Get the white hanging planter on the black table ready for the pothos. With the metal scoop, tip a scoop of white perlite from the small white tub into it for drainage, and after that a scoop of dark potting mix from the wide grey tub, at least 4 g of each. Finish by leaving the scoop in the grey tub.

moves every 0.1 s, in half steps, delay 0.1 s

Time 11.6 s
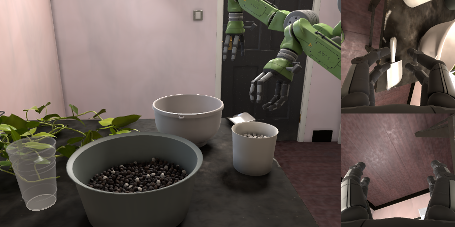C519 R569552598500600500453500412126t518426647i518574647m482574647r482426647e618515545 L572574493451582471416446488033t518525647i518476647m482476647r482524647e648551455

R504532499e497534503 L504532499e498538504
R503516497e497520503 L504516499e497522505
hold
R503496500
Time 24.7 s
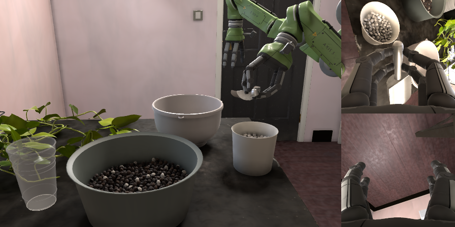C519 R569558598500600500453500412126t518426647i518574647m482574647r482426647e618523546 L556553461442575467418447523015t519515646i518484646m482487646r482513645e642553444

L501410465471504506500
L497424457467506508500
L494440450460506508500
L491454444455506510500
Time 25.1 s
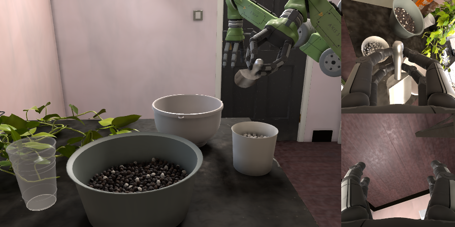C519 R569558598500600500453500412126t518426647i518574647m482574647r482426647e618523546 L555534453437562453422451539015t519515646i518484646m482487646r482513645e641544446

L490460443454506511500
L491466444451508511500
L494470447451508511500
L495474449452508512500
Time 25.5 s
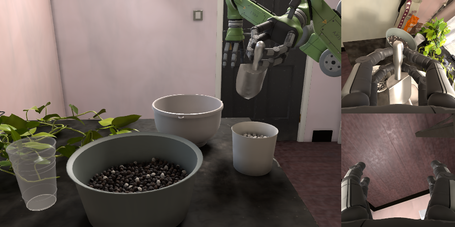C519 R569558598500600500453500412126t518426647i518574647m482574647r482426647e618523546 L552525440431538439428463559015t519515646i518484646m482487646r482513645e644548443

L497480450451508511500
L501486452451506511500
L504490459457506511500
L505494466463506509500
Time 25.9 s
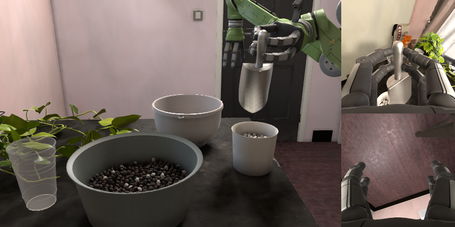C519 R569558598500600499453500412126t518426647i518574647m482574647r482426647e618523546 L550521429425508434434482573015t519515646i518484646m482487646r482513645e650557436

L503496476476504505500
L504500486485502505500
L503500495
hold
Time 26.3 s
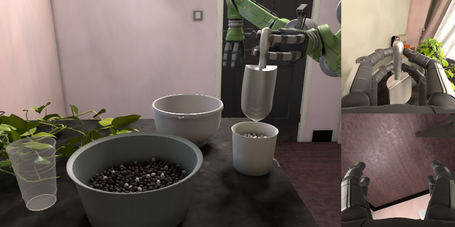C519 R569558598500600500453500412126t518426647i518574647m482574647r482426647e618523546 L551520425423494436437492577015t519515646i518484646m482487646r482513645e656562431

L503498497500500500500
hold
hold
L503508500497500500500
L504524502496502498500
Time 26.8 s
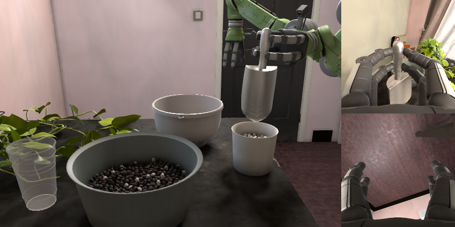C519 R569558598500600500453500412126t518426647i518574647m482574647r482426647e618523546 L551520425423494436437493577015t519515646i518484646m482487646r482513645e656563431

L504544505494504500500
L504558507492504499500
L504562507492502497500
L502560506493502498500
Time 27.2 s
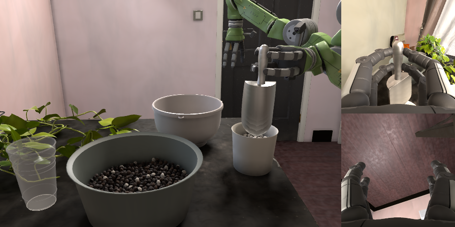C519 R569558598500600500453500412126t518426647i518574647m482574647r482426647e618523546 L551531427422492438438498579015t519515646i518484646m482487646r482513645e660566428

L503556503499502498500t500475487i500538477m500537476
L503548500504500499500
L502540496510500499500
L502536490519500497500
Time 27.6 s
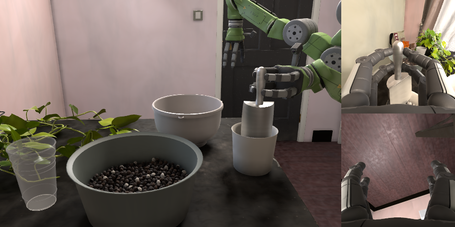C519 R569558598500600500453500412126t518426647i518574647m482574647r482426647e618523546 L551543428421493439439499579015t519515646i518484646m482487646r482513645e663570427

L501530483526500496500
L500522479530500495500
L499516474534500494500
L499514472537500494500
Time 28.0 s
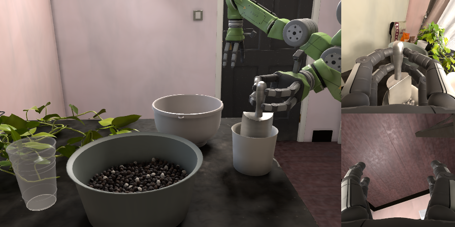C519 R569558598500600500453500412126t518426647i518574647m482574647r482426647e618523546 L550549424421507439439485578015t519515646i518484646m482487646r482513645e663570426

L499508472537500494500
L499506472537500494500
L498500467536500495500
L498496464534500494500
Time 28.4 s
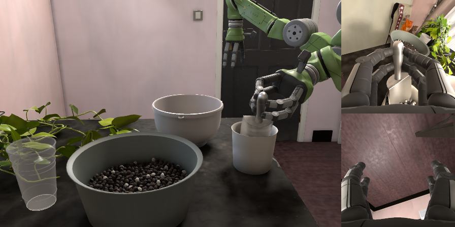C519 R569558598500600500453500412126t518426647i518574647m482574647r482426647e618523546 L549552418422528444438466571015t519515646i518484646m482487646r482513645e662568424

L499488462532500494500
L497484460530500495500
L496486459529500496500
L497490457529500496500
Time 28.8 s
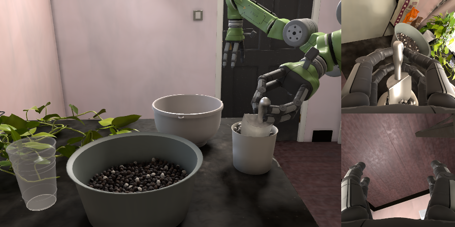C519 R569558598500600500453500412126t518426647i518574647m482574647r482426647e618523546 L548551410423543453436453561015t519515646i518484646m482487646r482513645e660565422

L499502459531500497500
L499512462534498497500
L498518464534500494500
L498520467536500493500
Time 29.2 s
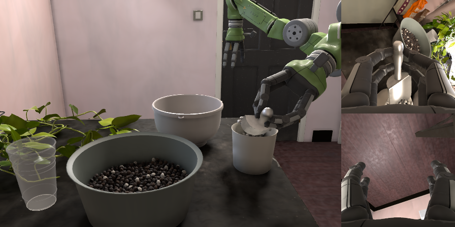C519 R569558598500600500453500412126t518426647i518574647m482574647r482426647e618523546 L547553402425556465434442548015t519515646i518484646m482487646r482513645e656563419

L499518474533500495500
L500508479529500496500
L502490487519500497500
L502472493510500499500
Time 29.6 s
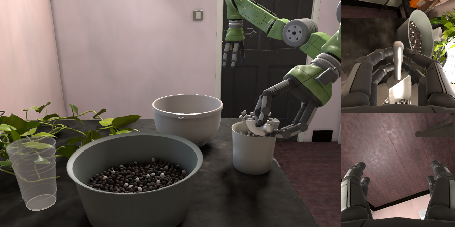C519 R569558598500600500453500412126t518426647i518574647m482574647r482426647e618523546 L546556397427565479432435534015t519515646i518484646m482487646r482513645e653562415

L503472497
L503478497503500500500
L503488497
hold
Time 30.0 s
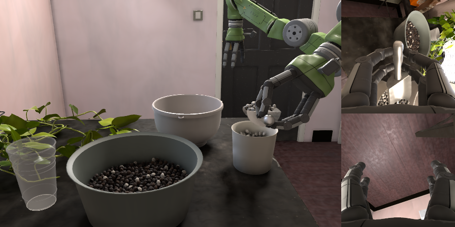C519 R569558598500600500453500412126t518426647i518574647m482574647r482426647e618523546 L546551397427566481432434532015t519515646i518484646m482487646r482513645e651559414

hold
hold
hold
hold
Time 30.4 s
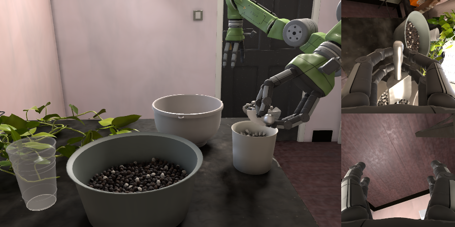C519 R569558598500600500453500412126t518426647i518574647m482574647r482426647e618523546 L546551396427566481432434532015t519515646i518484646m482487646r482513645e650559414

hold
hold
hold
hold
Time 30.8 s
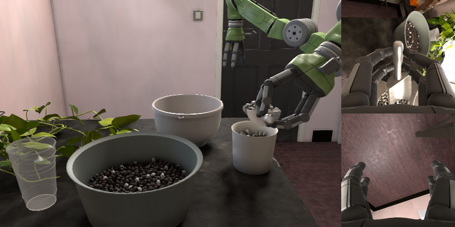C519 R569558598500600500453500412126t518426647i518574647m482574647r482426647e618523546 L546551396427566481432434532015t519515646i518484646m482487646r482513645e650559414

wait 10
L501498502
L497496505
L491496513
L483494520
L475492529
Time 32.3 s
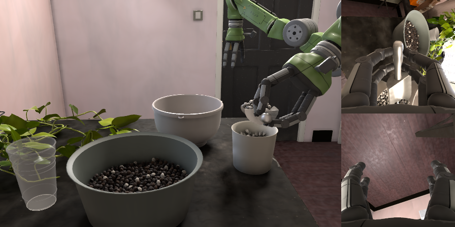C519 R569558598500600500453500412126t518426647i518574647m482574647r482426647e618523546 L544551398427566481432434532015t519515646i518484646m482487646r482513645e649558414

L469490535
L463488543
L457488548501500502500
L452488552t499476488i501538477m501537475r501466480
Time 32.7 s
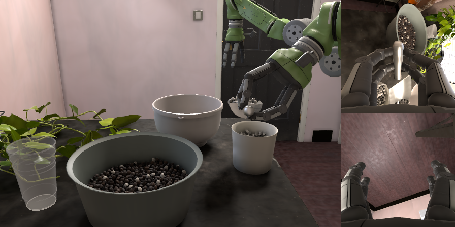C519 R569558598500600500453500412126t518426647i518574647m482574647r482426647e618523546 L537549406428566481432434532015t519515646i518484646m482487646r482513645e643556417

L451486553
L451486556
L451488556501500502500
L452488555
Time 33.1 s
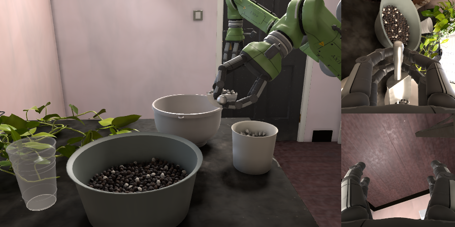C519 R569558598500600500453500412126t518426647i518574647m482574647r482426647e618523546 L525547418428566481432434531015t518515646i518484646m482487646r482513645e633550422

L452490555
L452490552500500503500
L457488548495502504500
L463486543488504505500
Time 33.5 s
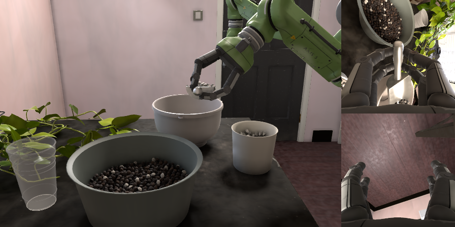C519 R569558598500600500453500412126t518426647i518574647m482574647r482426647e618523546 L514545431427566480432434531015t518515646i518484646m482487645r482513645e624544429

L469484540483504504500
L473478536477506507500
L480474535471508509500
L489472536464510510500
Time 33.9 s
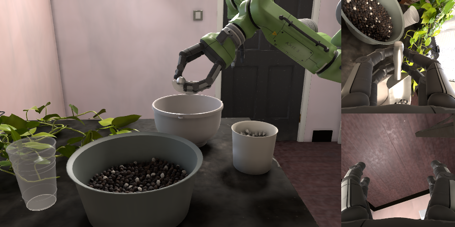C519 R569558598500600500453500412126t518426647i518574647m482574647r482426647e618523546 L505541440425561474435437542015t518515646i518484646m482487645r482513645e619539435

L495470536459512511500
L499468538456512514500
L501470541455512515500
L505472546458512515500
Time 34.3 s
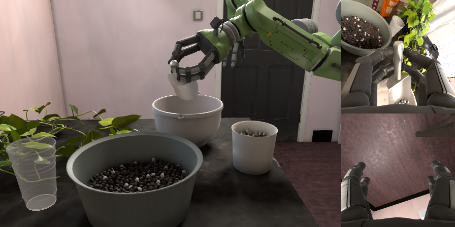C519 R569558598500600500453500412126t518426647i518574647m482574647r482426647e618523546 L503535448418544465444448565015t518515646i518484646m482487645r482513645e620538442

L509476547458514515500
L513478552456514517500
L515480554458514518500
L519484555459514520500
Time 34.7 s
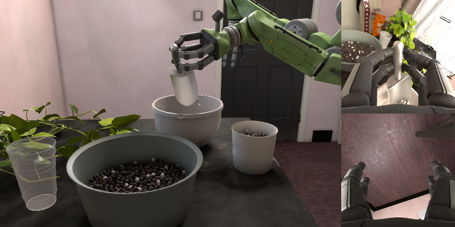C519 R569558598500600500453500412126t518426647i518574647m482574647r482426647e618523546 L504529459410522462457468584015t518515646i518484646m482487645r482513645e624542448

Re497504503 L524490556457512521500e528526511
L530494556459512523500
L533498556460514524500
L534504555460514524500
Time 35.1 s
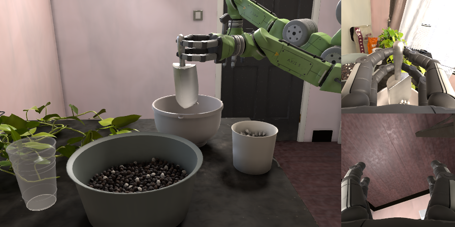C519 R569558598500600500453500412126t518426647i518574647m482574647r482426647e618523546 L508526472405496468469492595015t518515646i518484646m482487645r482513645e630549450

L537506555460512524500
L539510551461512526500
L538516547464512526500
L534518539469510522500
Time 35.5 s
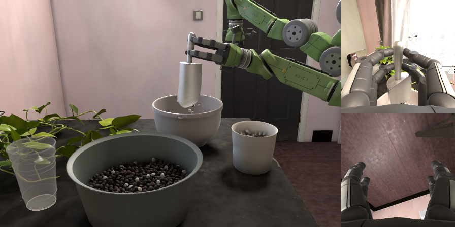C519 R569558598500600500453500412126t518426647i518574647m482574647r482426647e618523546 L516527485406471483478516596015t518515646i518484646m482487645r482513645e636557450

L529518530473508518500
L524516524479508515500
L519512518484506512500
L513506509488504508500
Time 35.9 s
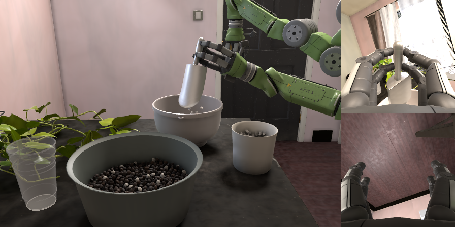C519 R569558598500600500453500412126t518426647i518574647m482574647r482426647e618523546 L522531494410456497481533592015t518515646i518484646m482487645r482513645e639564448

L508502503492502507500
L506500500
hold
hold
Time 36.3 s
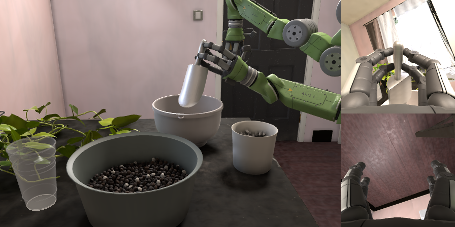C519 R569558598500600500453500412126t518426647i518574647m482574647r482426647e618523546 L523532496412452501481538590015t518515646i518484646m482487645r482513645e640565447

hold
hold
L499492490
L494484478502498499500
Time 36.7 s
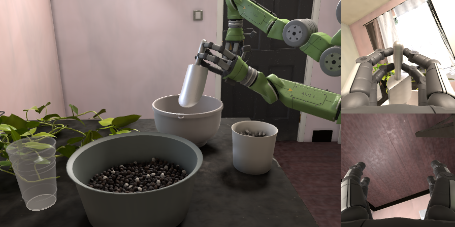C519 R569558598500600500453500412126t518426647i518574647m482574647r482426647e618523546 L523532496412452501481538591015t518515646i518484646m482487645r482513645e640565447

L487472461505498496500
L481462445507498496500
L474452430509496495500
L469446418510494494500
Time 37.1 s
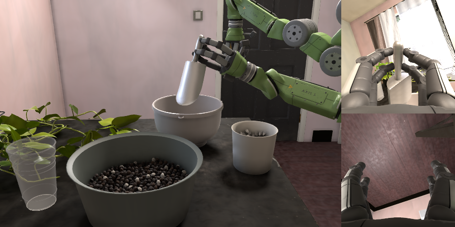C519 R569558598500600500453500412126t518426647i518574647m482574647r482426647e618523546 L520527488411454499480535592015t518515646i518484646m482487645r482513645e639564444

L468450414510494494500
L467458413512494492500
L464470409513494494500
L466482408513494494500
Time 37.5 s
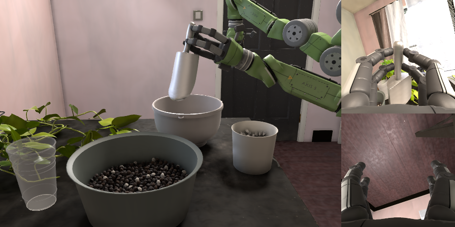C519 R569558598500600500453500412126t518426647i518574647m482574647r482426647e618523546 L512517469409460491478529593015t518515646i518484646m482487645r482513645e636560439

L464492407512494492500
L464498404512494492500
L463502402512494492500
L464504404512492492500
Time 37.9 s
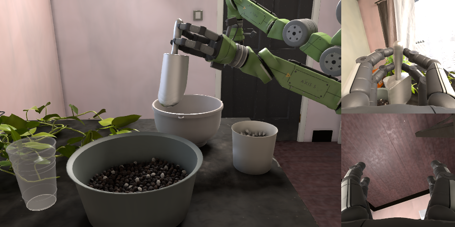C519 R569558598500600500453500412126t518426647i518574647m482574647r482426647e618523546 L503516449408466484476521595015t518515646i518484646m482487645r482513645e632556433

L464502404513492494500
L462504404515494493500
L462504404513494491500
L464504404512494492500
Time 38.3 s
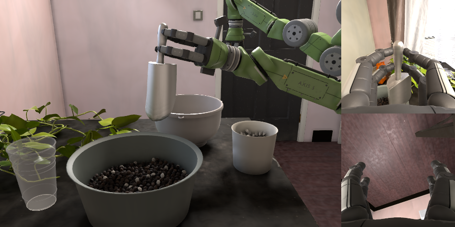C519 R569558598500600500453500412126t518426647i518574647m482574647r482426647e618523546 L494517427407473476472513595015t518515646i518484646m482487645r482513645e626552427

L466508403512494492500
L464512404513494491500
L464514404513494491500
L467516407512494492500
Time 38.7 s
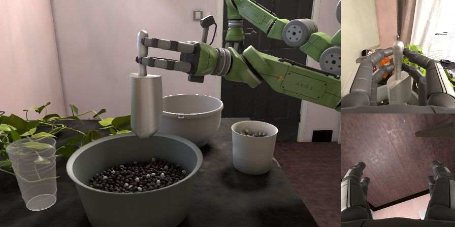C519 R569558598500600500453500412126t518426647i518574647m482574647r482426647e618523546 L485520406407481470468506595015t518515646i518484646m482487645r482513645e620545420

L471516417510494494500
L474512430509496495500
L485506452507498496500t501475488i499538476m499537476r499466480
L494504471505498496500
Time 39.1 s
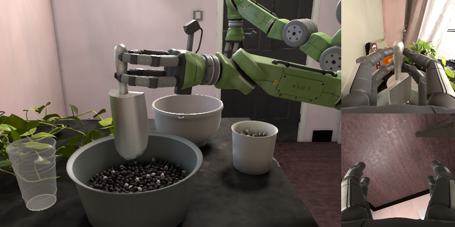C519 R569558598500600500453500412126t518426647i518574647m482574647r482426647e618523546 L477524387407488465464500593015t518515646i518484646m482487645r482513645e612539413

L500500487
hold
hold
hold
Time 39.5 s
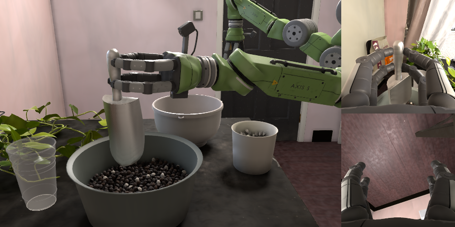C519 R569558598500600500453500412126t518426647i518574647m482574647r482426647e618523546 L475525384407491464464499593015t519515646i518485646m482487645r482513645e611536412

L504510499
L504526499
L504548499
L506562500502500499500
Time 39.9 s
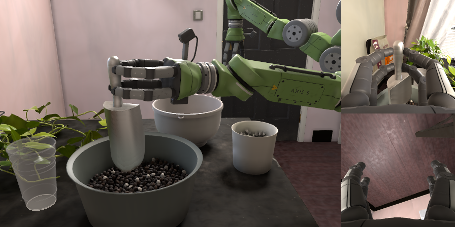C519 R569558598500600500453500412126t518426647i518574647m482574647r482426647e618523546 L475529384407491464464499593015t519515646i518485646m482487645r482513645e611538412

L505562503
L508550506504498499500
L509540511509498498500
L510534512510500496500
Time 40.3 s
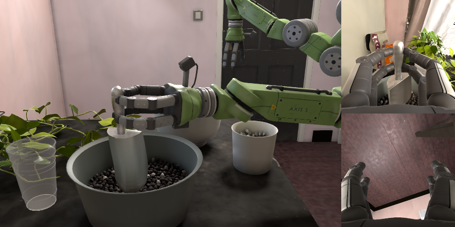C519 R569558598500600500453500412126t518426647i518574647m482574647r482426647e618523546 L476542385407493463463497593015t519515646i518485646m482487645r482513645e612546412

L510530512513500494500
L508528509518500490500
L503526500525500486500
L499526493531500487500
